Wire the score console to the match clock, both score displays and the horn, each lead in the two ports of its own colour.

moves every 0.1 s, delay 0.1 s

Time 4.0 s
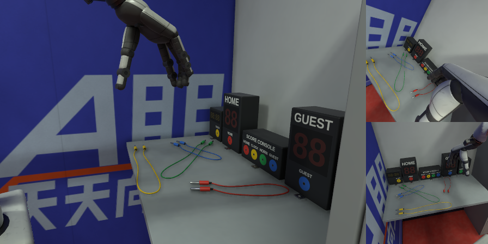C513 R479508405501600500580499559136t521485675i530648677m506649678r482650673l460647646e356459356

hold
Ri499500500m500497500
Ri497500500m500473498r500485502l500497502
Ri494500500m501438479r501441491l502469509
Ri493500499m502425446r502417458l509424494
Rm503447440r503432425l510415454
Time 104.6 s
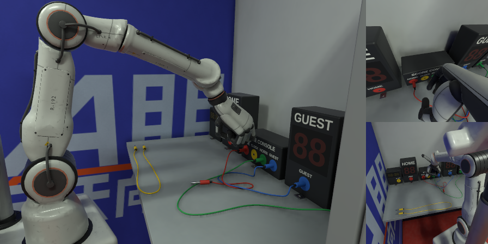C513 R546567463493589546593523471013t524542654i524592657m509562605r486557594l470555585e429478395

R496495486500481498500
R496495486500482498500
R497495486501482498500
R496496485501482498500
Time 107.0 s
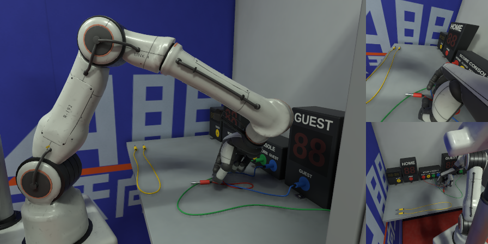C513 R525583422457590507516500599013t524542654i524592657m509562605r486557594l470555585e457487387

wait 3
R498500500
hold
hold
R500499500
hold
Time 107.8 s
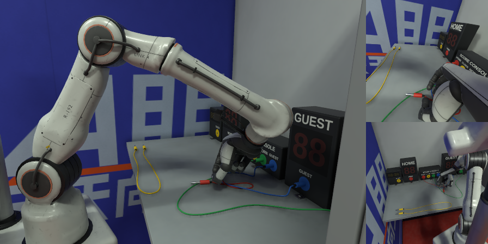C513 R524584422457590507516500599013t524542654i524592657m509562605r486557594l470555585e457487387

R495501502500499500500
R488505506
R485508507500499499500
R487510503
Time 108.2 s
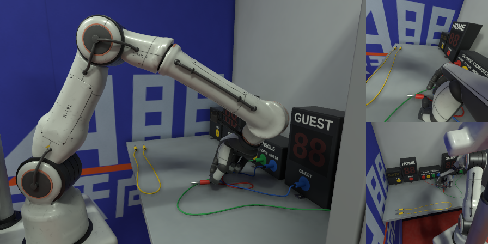C513 R523585423457590506515500599013t524542654i524592657m509562605r486557594l470555585e456486387

R492509500
R496506499
R498504499t500504500i501495500
R499503499
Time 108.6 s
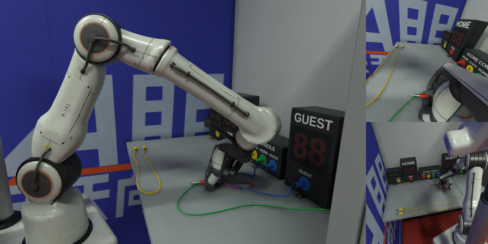C513 R519589424458590506515500599013t524542654i524592657m509562605r486557594l470555585e455485388

R499502500t500504500i501495500
R499502500i500495500
Rt500502500i500495500
Rt500502500i500495500
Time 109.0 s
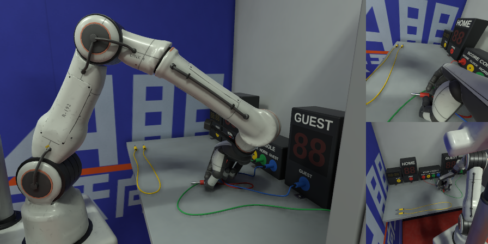C513 R519590424458590506515500599005t524547654i525584657m509562605r486557594l470555585e455486388

R499500500t500503500i501495500
Rt500504500i501495500
Rt500504500i501495500
Rt500501499i500498499
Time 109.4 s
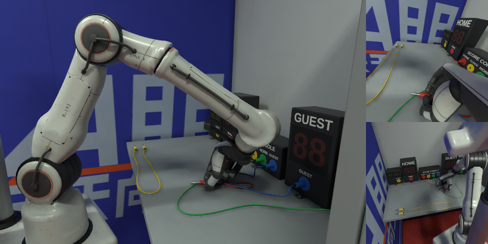C513 R519590424458590506515500599000t524550655i526579657m509562605r486557594l470555585e455486388

R500499500t500504498i500495497m500500497r500501498l500500498
R502498500t501508497i501492496m500499495r500500496l501500496
R506497500t501509497r500500496
R511497501t500507497m500500495r500500496l501501496
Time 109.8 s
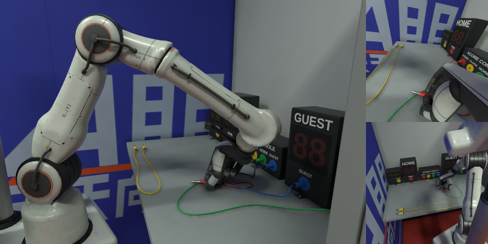C513 R519590424458590506515500599000t525550655i526578657m509562603r486557591l470555583e455486388

R517498502t500504498i501495498m500500495r500500496l501501496
R522498503i501496498m500500496r500501496
R522496503m500500496r500501496l500501497
R520492502m500501496l500501497
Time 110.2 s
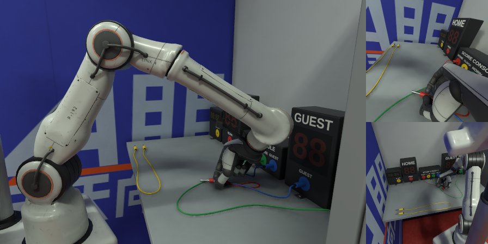C513 R528589425457590506515500599000t525550655i526578657m510561596r486557586l470557578e461489388

R514488501500503500500r500501498
R506484501500509500500m500501498r499502498l500501499
R500478503499516499500
R499470507499522499500r499502499
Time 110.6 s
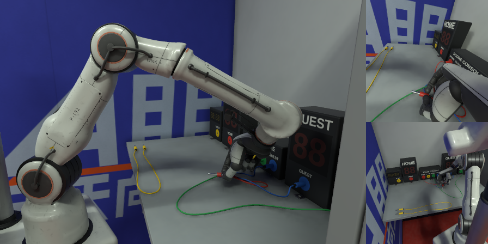C513 R533583426457590510524501597000t525550655i526578657m510563592r486559583l469558575e463490388

R500466512499525500500t500505498i501495497r500502499l500500499
R500464516498527500500t500506497m500501498r500502498l500501498
R500465521498528500500t500507497i501494496r500501498
R500466524499528500500i501493496m500501498r500501498
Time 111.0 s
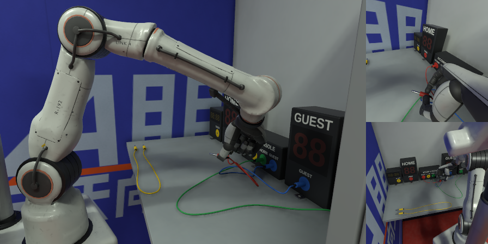C513 R534569432463590523558504581000t525550655i526578657m510563591r486561581l469559574e447482388

R499471526499526500500t500508496i501492496l501500499
R499475527499525499500t501508496
R498479526499523499500
R497483525499521500500
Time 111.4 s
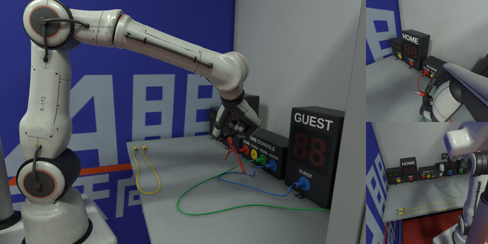C513 R534558444473590534585505553000t525550655i526578657m510564590r486561580l469559572e428477390

R497487524499519500500
R496490524499518500500
R495493522499516500500
R495494521500515500500
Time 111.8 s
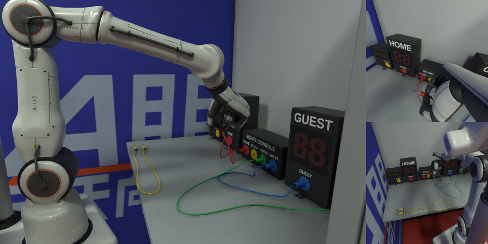C513 R533553455483590539596507527000t525550655i526578657m510564590r486561580l469559572e417476389

R495496519500514500500
R495498519500514501500
R495499518500513501500
R495501517500513500500
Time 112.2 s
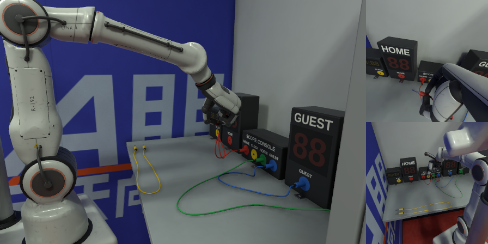C513 R532551462489590542599508509000t525550655i526578657m510564590r486561580l469559572e413476387

R494503517500513500500
R493504517500513501500
R493505517500513501500
R492507518500514501500
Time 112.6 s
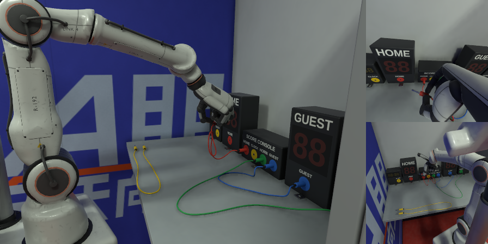C513 R530553471498590543599508487000t525550655i526578657m510564590r486561580l469559572e413476387

R491510519500515501500
R491511520501516501500
R491514522501519501500
R489519524500522501500
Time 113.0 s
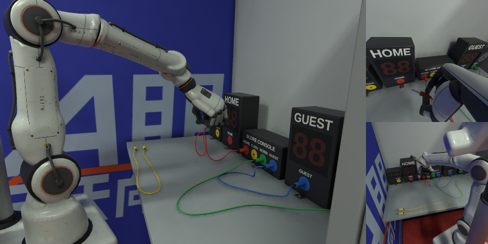C513 R527557479507590543593510464000t525550655i526578657m510564590r486561580l469559572e416476389

R489523527500525501500
R489527528501527501500
R492529528502527502500
R495530527502528502500
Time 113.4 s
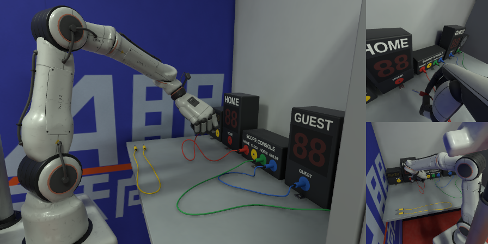C513 R523568491522590539573512432000t525550655i526578657m510564590r486561580l469559572e425478401

R501528524501528502500
R508526522501527501500
R513520517502524501500
R515514512502519501500
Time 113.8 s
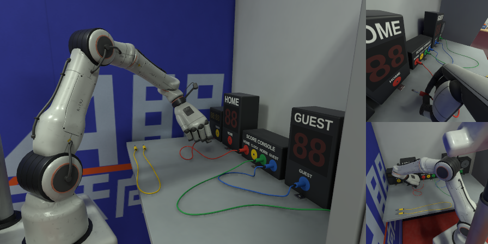C513 R524578500533589530543514411000t525550655i526578657m510564590r486561580l469559572e436486424

R514506506501512501500
R510502502
R506499500501500500500
Rt500507497i501493496m500500499
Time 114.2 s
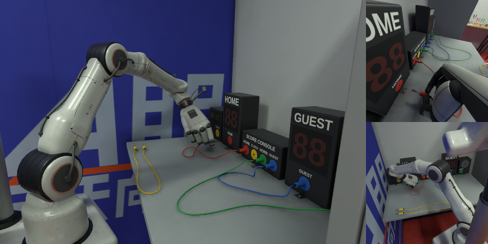C513 R530582504537590524524515404000t525550655i526578657m510564590r486561580l469559572e443494434

Rt500505498i501496498
Rt500504498m500500501l500500501
Rm500499502r500499501l501499501
Rm500499503r500499502l501499502
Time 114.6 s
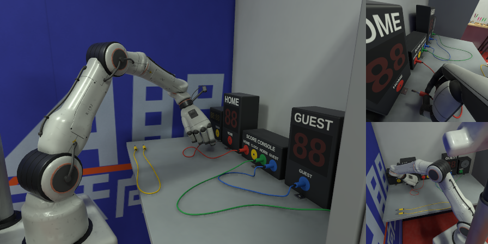C513 R531582504538589525525516404000t525550655i526578657m510564589r486561580l469559573e443494434

hold
R500499498500501500500
hold
hold
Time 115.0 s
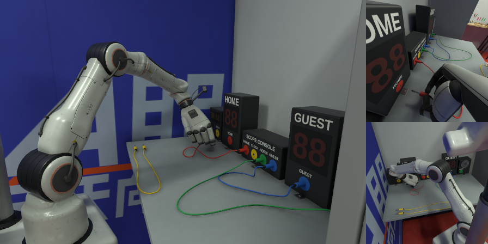C513 R531582504538589524524516404000t525550655i526578657m510563592r486560582l469558574e443494434

hold
R509498500500499500500
R518497501500498501500
R521498502
R518499503
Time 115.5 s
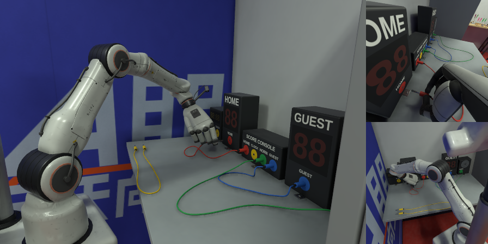C513 R535582504537590525525516405000t525550655i526578657m510563592r486560582l469558574e445495435

R513498504t501505498
R509498502i501495497m500500499r499500499l500500499
R507498501m500501498r499501498l500501499
R506499501501500499500l500501498
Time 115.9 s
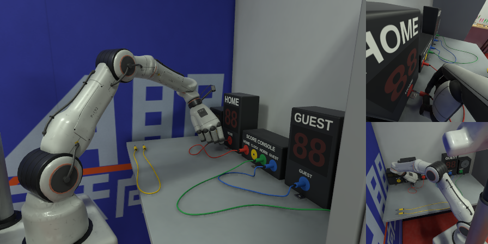C513 R541581506536590525525516405000t525550655i526578657m510563592r486560582l469558574e448499437

hold
R501499499t500504498i500496498l501500500
Rm500499501r500500501
Rm500499502r500499501l501499502
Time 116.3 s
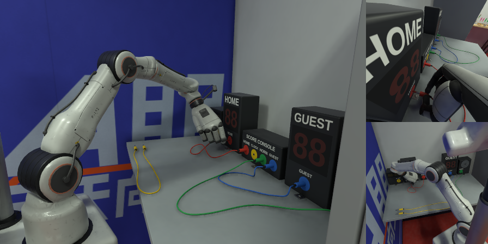C513 R542582506537590525525516405000t525550655i526578657m510564590r485561580l469559573e449499438

Rt501505498r500499502
R502499500500500499500t501509496i501492495m499500502
R504500501501500498500t501513494i502489493m499500500r500501500l501500500
R504500502501500498500m500501499r500501498l500501499
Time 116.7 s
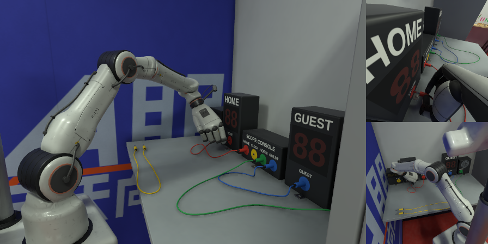C513 R543581507537589525526516405000t525550655i526578657m509563592r486560582l469558574e449499438

R503499501501501498500i502488493m500501498l500501498
R503499500501501497500t502514494i503487493m500501498
R505499500501500497500t502517492i503484491r500500499
R506498501501500497500t503519490i504482489m500500499
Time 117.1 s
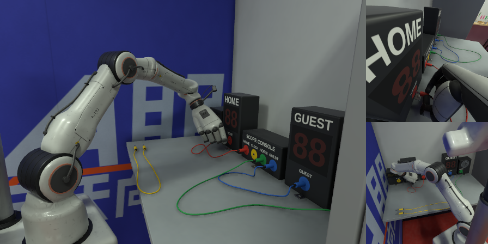C513 R544582508541587526525517405000t524551655i526578657m509564590r486561580l469559573e449500438

R507498502501500496500t504521489i504479487r500501499
R508498502501500496500t505524487i505477485
R508497501501501496500t505526485i505475483
R510496502t505526486i505475483
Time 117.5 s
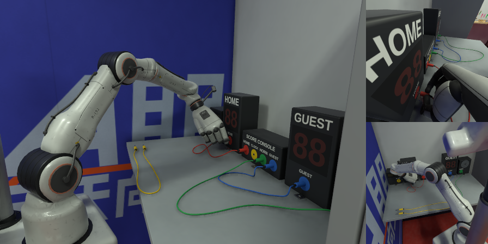C513 R546582508545585527526516405000t523551655i526578657m509564589r486561580l469559572e449500439

R512497503
R515497503t506525486
R516497504
R514498503
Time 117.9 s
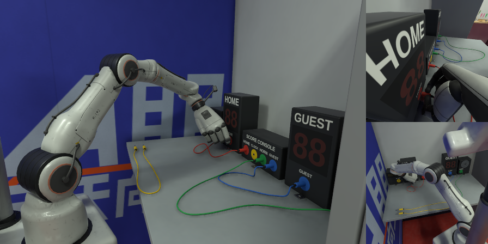C513 R550582509546585526525516405000t520552654i526579658m509564589r486561580l469559572e450502440

R510497502
R511497502
R512497502
R511497502
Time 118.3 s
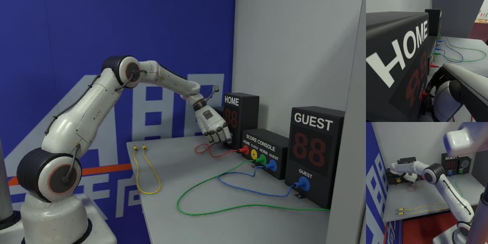C513 R551582510546585526525516404000t519552654i526579658m509564589r486561580l469559572e451503441

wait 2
R506497500
R502498499
R499498498
R497498497
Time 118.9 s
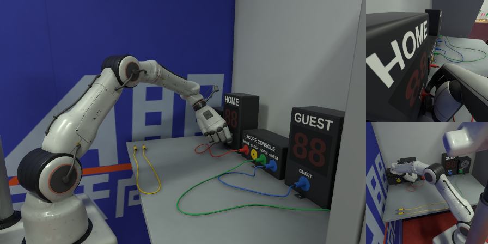C513 R551582510547584527525516405000t519552654i526579658m509564589r486561580l469559572e451503441

hold
hold
R500498498t506519490i504480487
Rt502507497i501493496
R499497498t500499500i500501500
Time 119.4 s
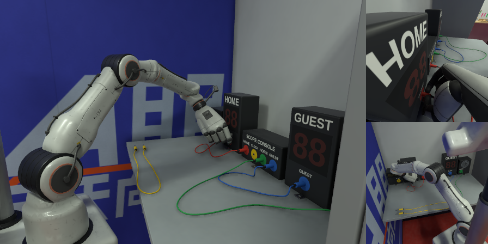C513 R550582509547584527525516405000t520552654i526578658m509564589r486561580l469559572e451502440

R498496497t500498500
R495494497t500498500i500502500
R493492497500499500500t500498500i500503500
R487486495499494500500t501495500i499508499m500499504r500499502l500499502
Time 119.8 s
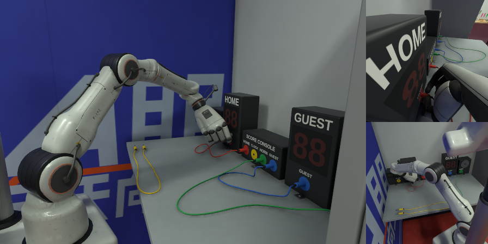C513 R549580509547584527525516405000t520550654i526580658m509564589r486561580l469559572e450501439

R480480492499488500500t503491500i499510499m500498509r500500505l500500504
R471473488498482500500t503494500m500498511r500499506l501499505
R464471485497478501500t502498500m500500509r500499504l502496506
R456473484497475501500t502501500m500500506r500496506l501497507
